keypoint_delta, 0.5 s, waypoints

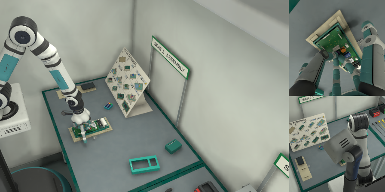R -261 1136 1048, 14 99 10, 87 -17 46, 3, tips 0 -8 144, 95 -31 142, 7 8 146, -7 7 146, -95 -31 142. Base. Camera 1182, 5 64 77, 100 -7 0

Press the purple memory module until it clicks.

R501500500488503495510499506t500490504i518494487m501503500r499504500l482494488 B500500500
